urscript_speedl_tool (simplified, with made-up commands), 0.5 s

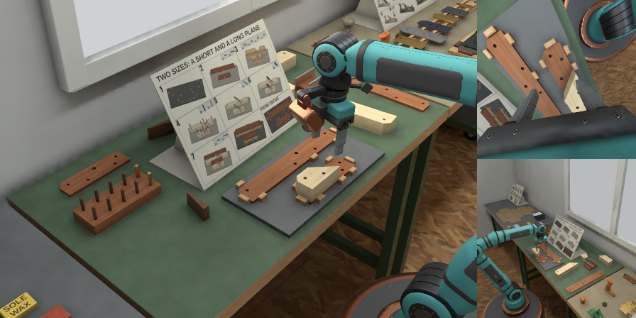R 206 772 1111, -1 100 -1, 54 -1 -84, 73. Base. Camera 1730, 0 60 80, 100 1 0

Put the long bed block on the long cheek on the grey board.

speedl(in_tool([0.195, -0.137, -0.007, 0.01, 0.00, 1.05]), a=5)
rq_move(59)
set_base([0.000, 0.000, 0.000])
